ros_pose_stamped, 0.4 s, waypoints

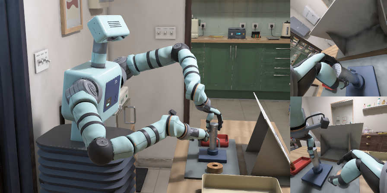R 506 -95 143, -3 77 -64, 100 8 5, 25, tips 13 13 104, 12 65 105, 5 37 62. L 547 54 143, 0 0 -100, -67 -75 0, 38, tips 13 -14 104, 18 -65 106, 3 -65 105. Camera 726 -1706 729, -26 93 -24, 96 26 -1
right_pose: {position: {x: 0.5057, y: -0.0950, z: 0.1426}, orientation: {x: -0.605, y: -0.674, z: -0.303, w: 0.296}}
right_gripper: {position: 0.0252}
right_thumb: {thumb_x: 0.0131, thumb_y: 0.0133, thumb_z: 0.1043}
right_index: {index_x: 0.0125, index_y: 0.0655, index_z: 0.1053}
right_middle: {middle_x: 0.0051, middle_y: 0.0366, middle_z: 0.0620}
left_pose: {position: {x: 0.5466, y: 0.0541, z: 0.1425}, orientation: {x: -0.934, y: 0.357, z: 0.000, w: 0.002}}
left_gripper: {position: 0.0381}
left_thumb: {thumb_x: 0.0128, thumb_y: -0.0138, thumb_z: 0.1044}
left_index: {index_x: 0.0182, index_y: -0.0646, index_z: 0.1057}
left_middle: {middle_x: 0.0032, middle_y: -0.0645, middle_z: 0.1053}

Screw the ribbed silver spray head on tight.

right_pose: {position: {x: 0.5058, y: -0.0951, z: 0.1426}, orientation: {x: -0.605, y: -0.674, z: -0.303, w: 0.296}}
right_gripper: {position: 0.0255}
right_thumb: {thumb_x: 0.0132, thumb_y: 0.0140, thumb_z: 0.1043}
right_index: {index_x: 0.0125, index_y: 0.0660, index_z: 0.1052}
right_middle: {middle_x: 0.0048, middle_y: 0.0368, middle_z: 0.0614}
left_pose: {position: {x: 0.5466, y: 0.0544, z: 0.1422}, orientation: {x: -0.934, y: 0.357, z: 0.001, w: 0.003}}
left_gripper: {position: 0.0277}
left_thumb: {thumb_x: 0.0128, thumb_y: -0.0188, thumb_z: 0.1044}
left_index: {index_x: 0.0182, index_y: -0.0586, index_z: 0.1057}
left_middle: {middle_x: 0.0032, middle_y: -0.0595, middle_z: 0.1053}
